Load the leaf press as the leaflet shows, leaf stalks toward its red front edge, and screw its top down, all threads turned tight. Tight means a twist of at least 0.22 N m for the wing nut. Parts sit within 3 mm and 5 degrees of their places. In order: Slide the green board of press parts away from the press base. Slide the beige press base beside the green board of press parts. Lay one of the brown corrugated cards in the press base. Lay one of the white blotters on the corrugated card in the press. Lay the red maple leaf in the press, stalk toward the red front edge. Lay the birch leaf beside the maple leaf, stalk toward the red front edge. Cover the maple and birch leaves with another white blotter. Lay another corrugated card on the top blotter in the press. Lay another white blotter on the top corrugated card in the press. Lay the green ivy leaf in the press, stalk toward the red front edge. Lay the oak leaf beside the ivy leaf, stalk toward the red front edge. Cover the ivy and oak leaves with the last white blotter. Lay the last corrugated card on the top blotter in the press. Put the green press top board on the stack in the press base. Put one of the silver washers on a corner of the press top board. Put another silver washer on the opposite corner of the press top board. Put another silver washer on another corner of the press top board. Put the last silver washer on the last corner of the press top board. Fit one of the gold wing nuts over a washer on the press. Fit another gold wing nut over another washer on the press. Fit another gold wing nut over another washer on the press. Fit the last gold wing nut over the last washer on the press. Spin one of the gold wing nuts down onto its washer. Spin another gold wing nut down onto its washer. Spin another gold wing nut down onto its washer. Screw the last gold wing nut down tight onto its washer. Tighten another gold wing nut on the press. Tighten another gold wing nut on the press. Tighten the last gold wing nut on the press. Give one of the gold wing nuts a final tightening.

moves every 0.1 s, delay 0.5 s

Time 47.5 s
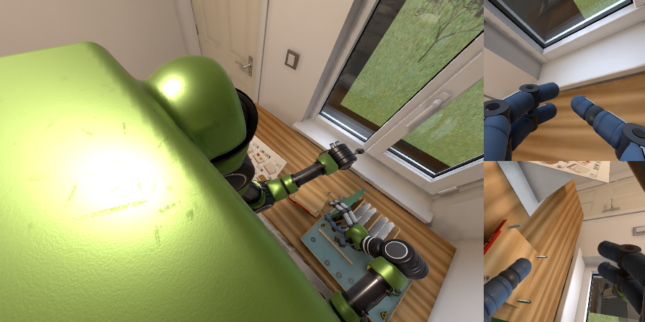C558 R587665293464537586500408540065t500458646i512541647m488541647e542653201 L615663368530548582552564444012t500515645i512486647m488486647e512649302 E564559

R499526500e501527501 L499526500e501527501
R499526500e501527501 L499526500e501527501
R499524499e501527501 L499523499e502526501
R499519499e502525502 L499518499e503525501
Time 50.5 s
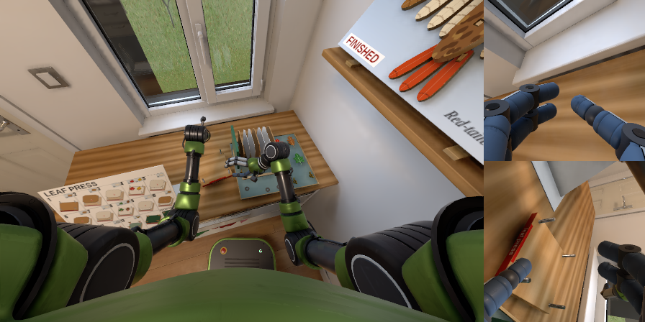C558 R487663342407537506464408518065t500458646i512541647m488541647e549653262 L431661401439548563573564522012t500515645i512486647m488486647e445649280 E501559

R572510515514496489500 L566466516486494482500
R572509516513496488500 L568466514486494483500
R572508516512496487500 L568468510487494483500
R571506516511496486500 L569471506487495484500
R571505516509496485500 L570474503487495485500
R571504518508496484500 L571480498487496486500
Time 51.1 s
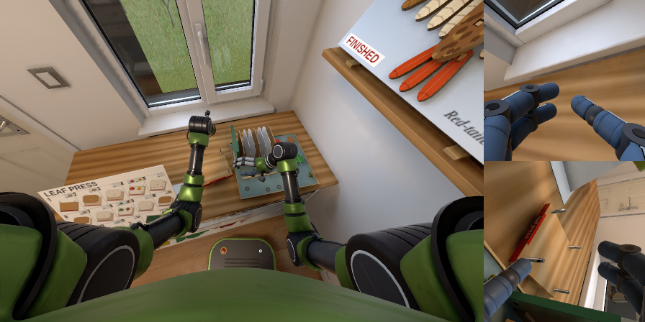C558 R504666346411544507456410505065t500458646i512541647m488541647e552653261 L447654405445564554581555519012t500515645i512486647m488486647e450643294 E501559

R570502522506496483500 L572485493487496486500
R567501529505496483500 L572491488487496486500
R563500536504497482500 L571495484487496487500
R557499544504497482500 L570499481487496487500
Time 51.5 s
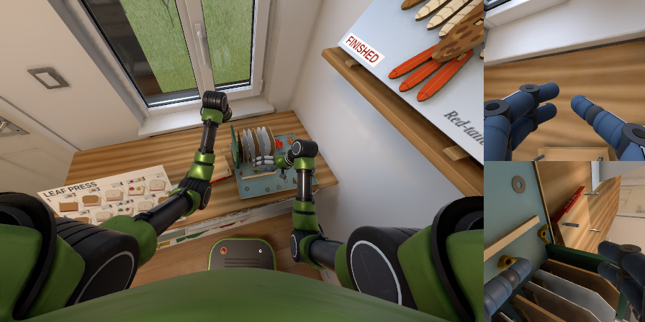C558 R528669351418556510443418491065t500458646i512541647m488541647e554653263 L470644408455580539589542517012t500515645i512486647m488486647e459631308 E501559

R551499551504498482500 L569501479488496487500
R546498556504498482500 L569503477488496487500
R543498559503498481500 L569505476488496487500
R541497561503498481500 L568508475488496487500
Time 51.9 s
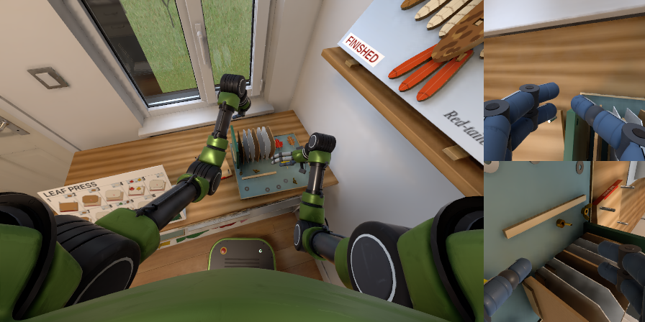C558 R549670358427568510432429485065t500458646i512541647m488541647e559650273 L492641405465590526593532516012t500515645i512486647m488486647e468622315 E501559

R537497559503498482500 L563510475489496487500
R526497542503499487500 L544508481492497491500
L523504489
R503498507
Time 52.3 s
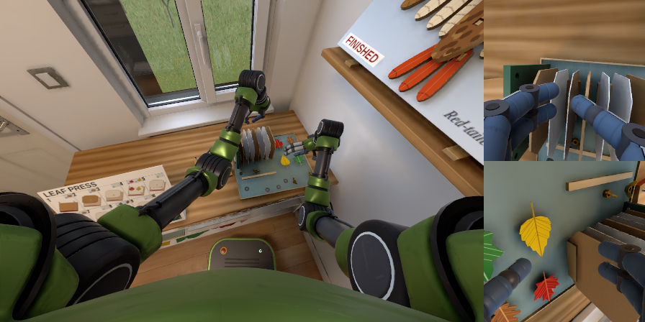C558 R568671377444582510418446480065t500458646i512541647m488541647e563644288 L519642396478597509597520517012t500515645i512486647m488486647e476616316 E501559

hold
hold
hold
hold
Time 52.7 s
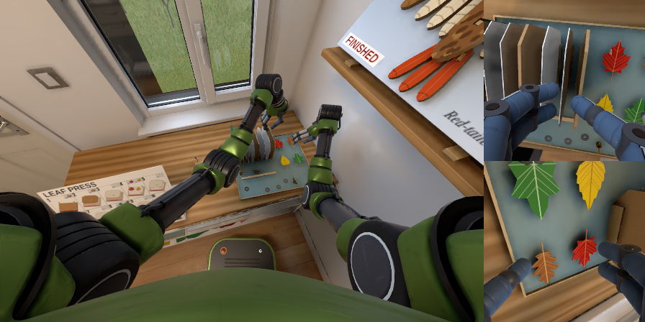C558 R579671392457589511411460477065t500458646i512541647m488541647e566636300 L536645389489599498597512519012t500515645i512486647m488486647e482613316 E501559

hold
R498499499 L497500499
R497499499
hold
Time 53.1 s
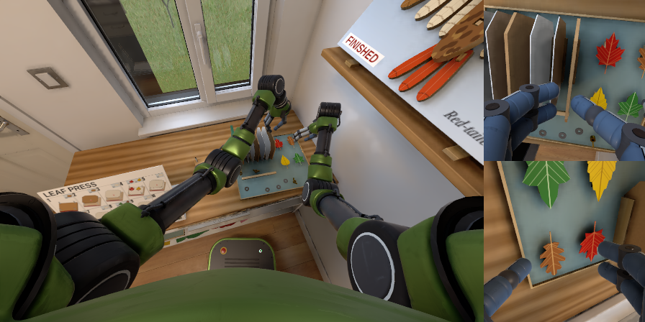C558 R579670393458590512411461477065t500458646i512541647m488541647e566636301 L536645389489599498598511519012t500515645i512486647m488486647e482613316 E501559

L498499499
hold
hold
L500507500501500499500
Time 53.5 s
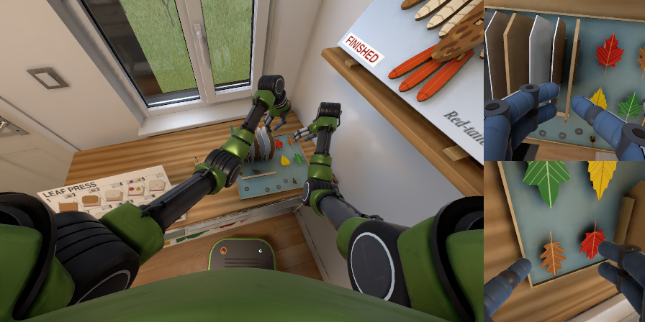C558 R579671393458590512411461477065t500458646i512541647m488541647e566636301 L536645390489599498598511519012t500515645i512486647m488486647e482613316 E501559

L502516502
L503522502
L502522502
L501520501
L500519499
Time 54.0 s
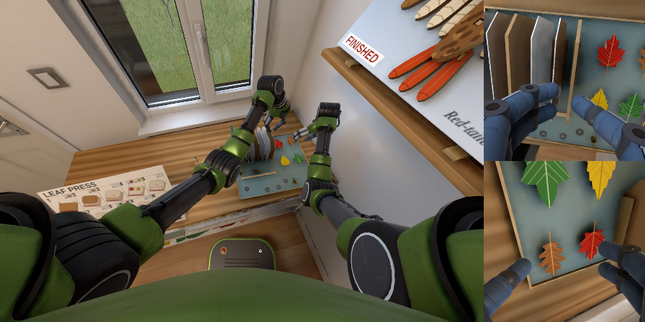C558 R579671393458590512411461477065t500458646i512541647m488541647e566636301 L536646390490599498598511519012t500515645i512486647m488486647e482613316 E501559

L499512499
hold
L499501499
hold
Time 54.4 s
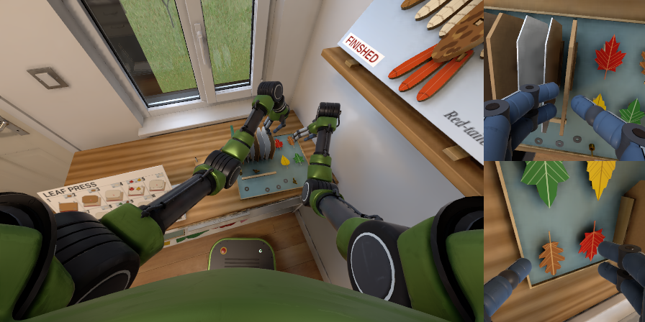C558 R579671393458590512411461477065t500458646i512541647m488541647e566636301 L537654391490599498598510519012t500515645i512486647m488486647e481614315 E501559

hold
hold
hold
hold
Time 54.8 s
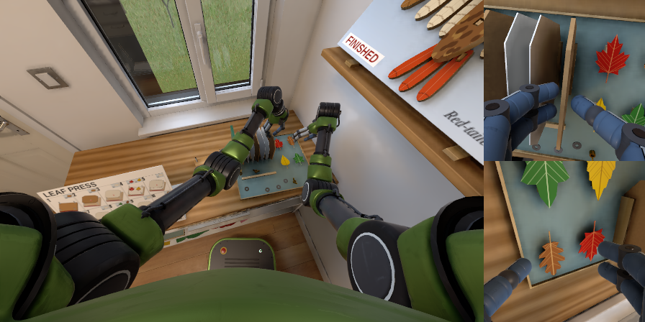C558 R579671393458590512411461477065t500458646i512541647m488541647e566636301 L537657391490599499598510519012t500515645i512486647m488486647e481615315 E501559

L498498498
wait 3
Lt500496500i500504500m500504500
Lt500495500i500505500m500505500
Lt500495500i500505500m500505500
Lt500495500i500505500m500506500
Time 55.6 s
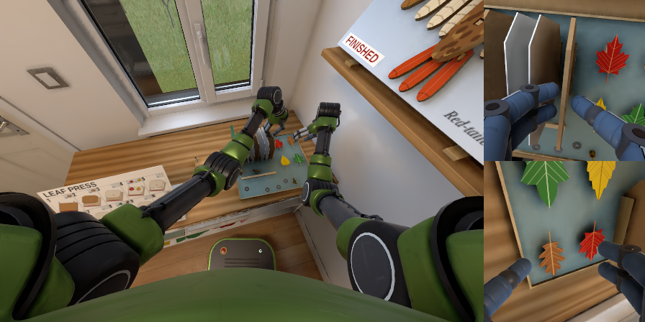C558 R579671393458590512411461477065t500458646i512541647m488541647e566636301 L537657391490600499598510519012t500515645i512486647m488486647e481615315 E501559

Lt500495500i500505500m500505500
Lt500499500i500503500m500503500
Lt500496498i500503498m500503498
Lt500492495i500506496m500506496
Lt500489494i500508496m500508496
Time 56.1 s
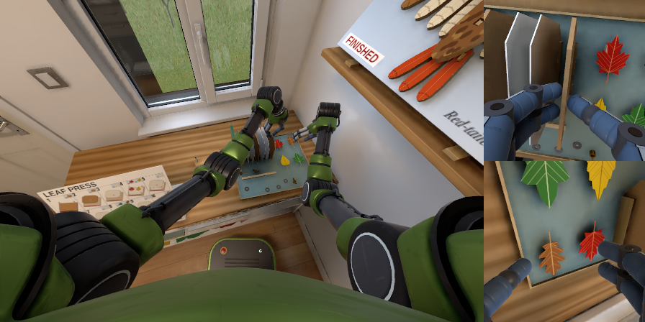C558 R579671393458590512411461477065t500458646i512541647m488541647e566636301 L537657391490599499598510519002t500510646i512491647m488491647e481615315 E501559

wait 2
Lt500491496
L499497499
L499489499
L499478499500501499500
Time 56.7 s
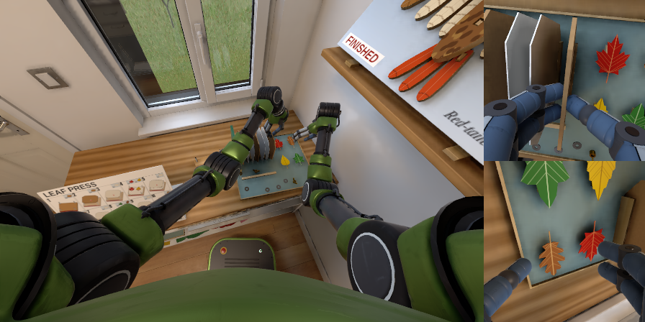C558 R579671393458590512411461477065t500458646i512541647m488541647e566636301 L537657391490599499598510519000t500508645i512492646m488492646e481615315 E501559

L500469499501501495500
L501463499502501491500
L502458500504502488500
L501452502507504489500
L498442505512508495500
L495434507516511502500
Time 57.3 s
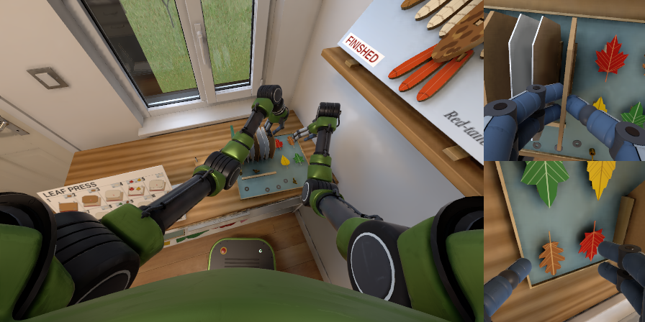C558 R579671393458590512411461477065t500458646i512541647m488541647e566636301 L537651391491600499598509519000t500508645i512492646m488492646e481614315 E501559

L487430509518514507500
L479433510520515511500
L467444510521516514500
L458458510522517517500
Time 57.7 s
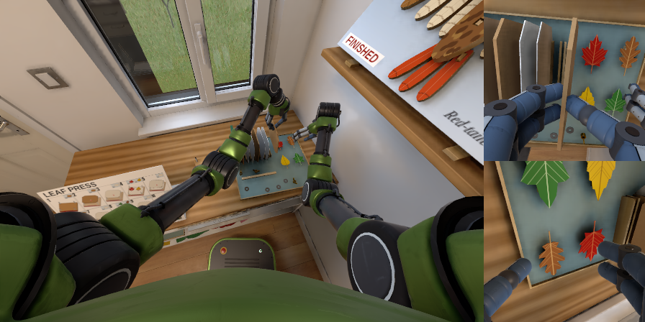C558 R579671393458590512411461477065t500458646i512541647m488541647e566636301 L538639391503600504599496516000t500508645i512492646m488492646e479615316 E501559

L452478508522516519500
L451496506523515520500
L451512503523513521500
L450522499523512523500
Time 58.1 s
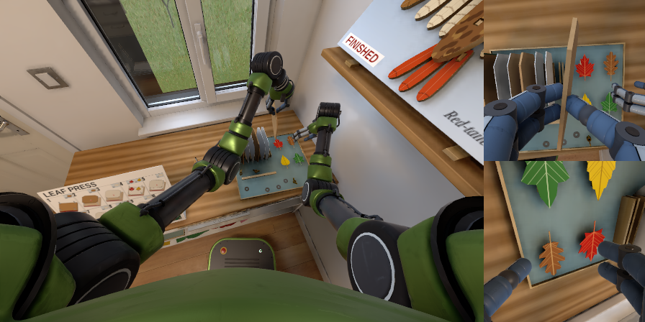C558 R579671393458590512411461477065t500458646i512541647m488541647e566636301 L532614396497596529600504498000t500508645i512492646m488492646e481610319 E501559

L447529493521510524500
L444533486518509525500
L442537478515508525500
L442540471511508525500
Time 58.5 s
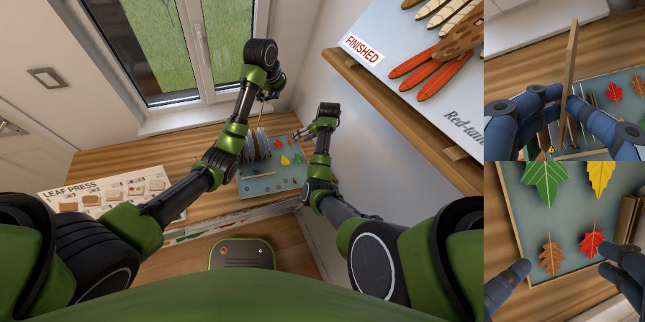C558 R579671393458590512411461477065t500458646i512541647m488541647e566636301 L516610400485582555595528484000t500508645i512492646m488492646e478617315 E501559

L445542464508508523500
L447541460505508521500
L451541455502508519500
L454540451500508519500
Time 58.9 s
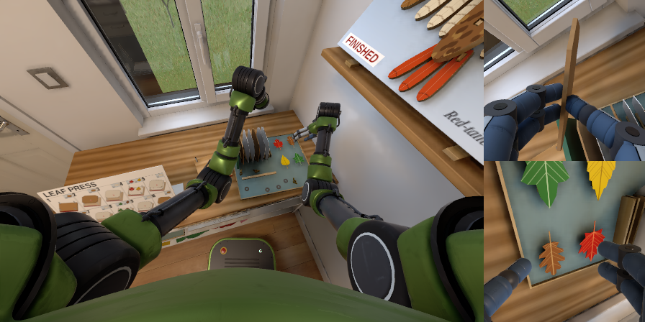C558 R579671393458590512411461477065t500458646i512541647m488541647e566636301 L498620397472562574581556483000t500508645i512492646m488492646e469633302 E501559

L461542446499507519500
L468542442500507520500
L477543439500508522500
L483543437499509523500
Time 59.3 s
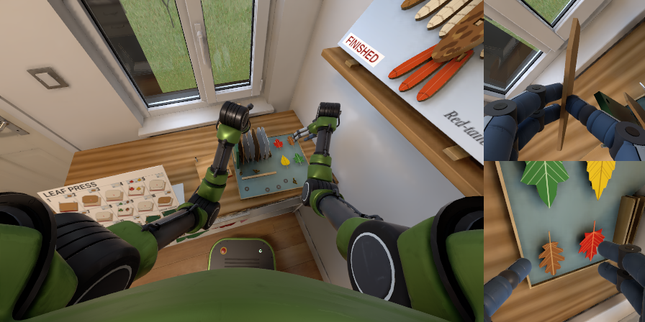C558 R579671393458590512411461477065t500458646i512541647m488541647e566636301 L482632387467549581565574482000t500508645i512492646m488492646e458647282 E501559

L488542436498510524500
L491539439498510524500
L494528457499508517500i500509496
L496515477500504510500
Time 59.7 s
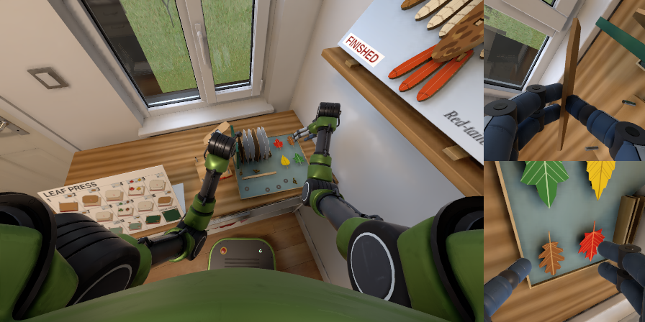C558 R579671393458590512411461477065t500458646i512541647m488541647e566636301 L468648367464540584542588476000t500508645i512492646m488492646e446654258 E501559

hold
hold
R500499499
L500499499
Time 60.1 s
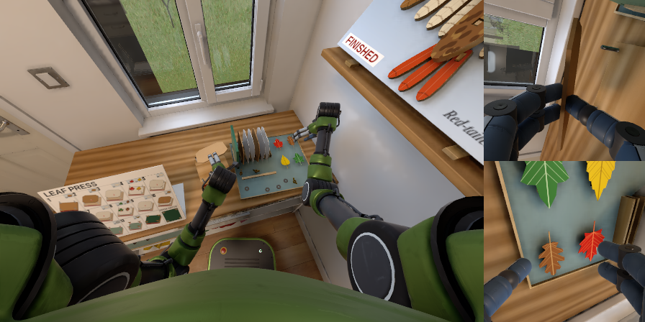C558 R579671393458590512411461477065t500458646i512541647m488541647e566636302 L465661348465532588514595472000t500508645i512492646m488492646e433653238 E501559

hold
hold
L501500499
L501500499
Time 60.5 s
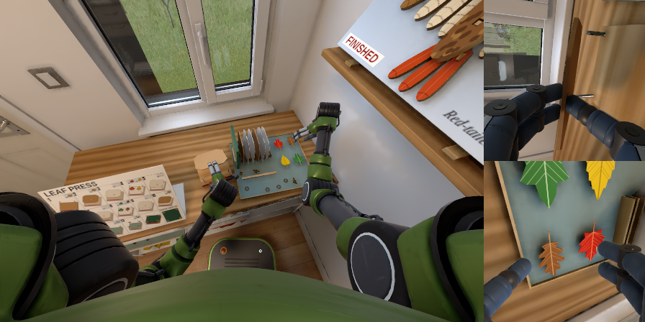C558 R579671393458590512411461477065t500458646i512541647m488541647e566636301 L464662346464530588511595472000t500508645i512492646m488492646e431653236 E501559

hold
hold
hold
L499507499501500500500
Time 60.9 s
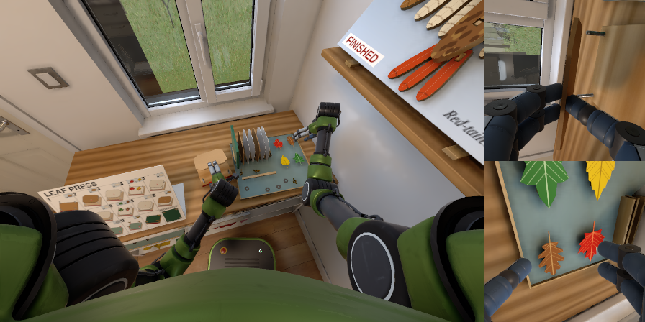C558 R579671393458590512411461477065t500458646i512541647m488541647e566636302 L465662346464530588511595472000t500508645i512492646m488492646e432653237 E501559

L499514500502500501500
L499521500503500501500
L499522500504500501500
L499523500504500501500t500492497m500509496
L499522500504500501500
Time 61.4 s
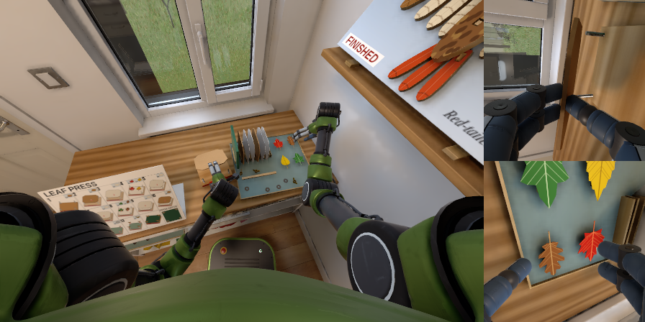C558 R579671393458590512411461477065t500458646i512541647m488541647e566636301 L465663346464530589511595472000t500508645i512492646m488492646e432653237 E501559

L499522500504501501500
L499520500503501501500
L499517499
L500514498500500500500
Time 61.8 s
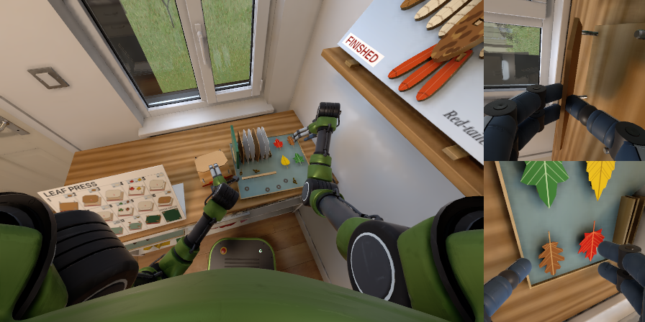C558 R579671393458590512411461477065t500458646i512541647m488541647e566636302 L465670347464526590510597476000t500509645i512492646m488492646e430652235 E501559

L500512498498500499500
L500510498
L500507498
hold
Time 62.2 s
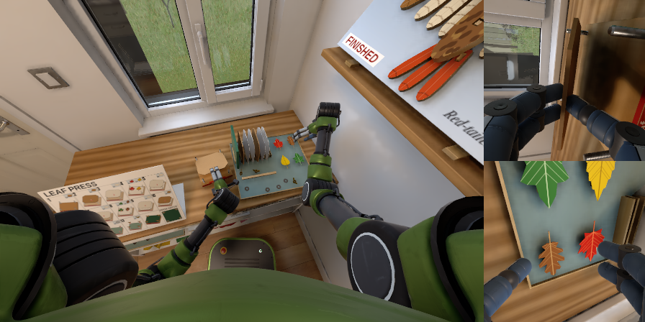C558 R579671393458590512411461477065t500458646i512541647m488541647e566636302 L465677347464522591508597479000t500509645i512492646m488492646e428652233 E501559

hold
hold
hold
L499500499503500501500t500495498i500504498m500504498
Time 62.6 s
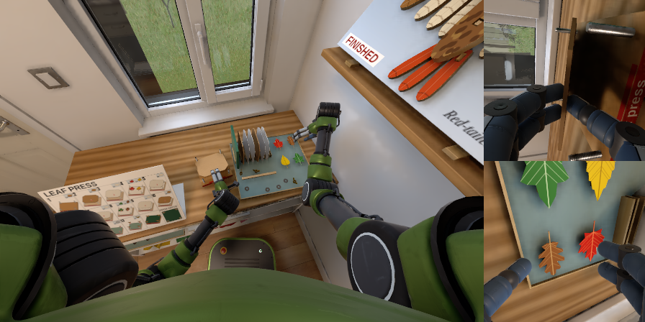C558 R579671393458590512411461477065t500458646i512541647m488541647e566636301 L465680346464524590509597478000t500509645i512493646m488493646e428652233 E501559

L500501499505500502500t500499500i500501500m500501500
L500503499507500503500t500502500i500498500m500498500
L500503498508500503500t500503500i500497500m500497500
L500503498509500503500t500504500i500496500m500496500
L500502497508500503500t500504500
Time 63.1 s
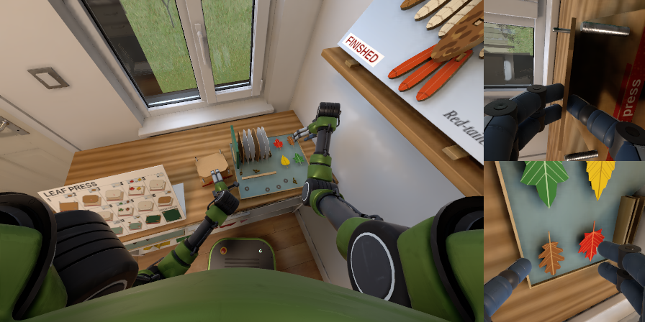C558 R579671393458590512411461477065t500458646i512541647m488541647e566636301 L465680346464524590509597478000t500509645i512493646m488493646e428652233 E501559

L502501494506500502500
L503500490
L506494483
L508488479499500498500
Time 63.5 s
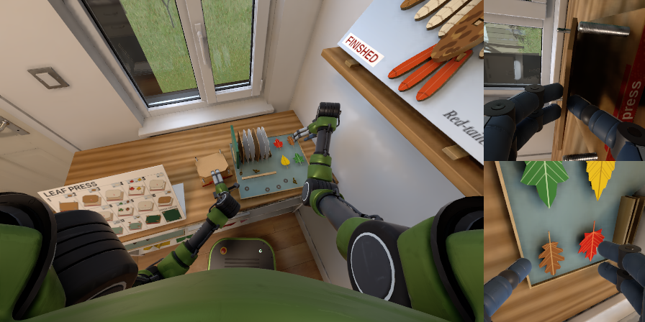C558 R579671393458590512411461477065t500458646i512541647m488541647e566636302 L465681346463515592506599487005t500512645i512490646m488490646e427652233 E501559

L507480479494499489500
L504475483489498478500t500499500i500499500m500499500
L506469488485498468500t500499500
L510464492484498462500t500501500i500498500m500498500
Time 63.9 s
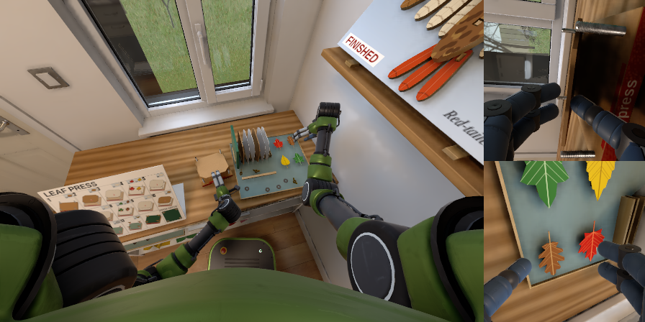C558 R579671393458590512411461477065t500458646i512541647m488541647e566636301 L466681344463509592504600492010t500515645i512488647m488488647e425651232 E501559

L516461497484497460500t500501500
L520460502484494460500
L524461508483492462500
L528461512481490463500
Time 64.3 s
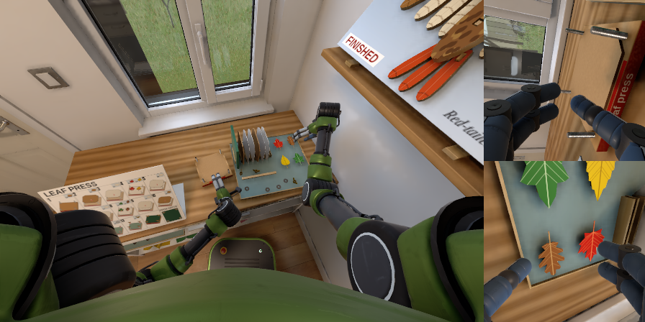C558 R579671393458590512411461477065t500458646i512541647m488541647e566636302 L468673337466530589529594479010t500514645i512487647m488487647e422650230 E501559

L533461518479488465500
L537460524476486467500
L542461533474484473500
L546464541473483479500
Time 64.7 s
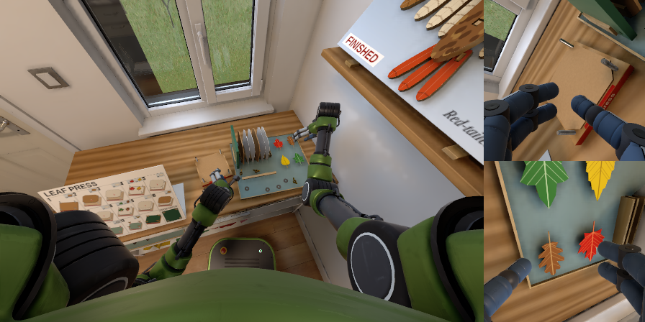C558 R579670393458590512411461477065t500458646i512541647m488541647e566636302 L474662337479556580564570468012t500515645i512486647m488486647e430652232 E501559

L551472550474481486500
L554480555475480491500
L556488558478479495500
L556493559480478497500
